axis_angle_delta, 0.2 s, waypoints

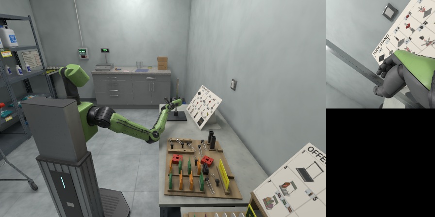R 683 -530 1047, 98 21 1, 21 -98 7, 29, tips 15 25 124, 23 69 126, 6 69 126, -10 40 66. Base. Camera -713 -673 1579, 89 17 -42, 19 -98 1

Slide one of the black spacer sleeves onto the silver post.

position: -1.1 -0.1 1.1; rotation: 0.71 -0.70 0.01 0.5; gripper: 2.8; thumb: 0.0 0.0 0.0; index: 0.0 0.0 -0.1; middle: 0.0 0.0 0.0
base: 0.0 0.0 0.0
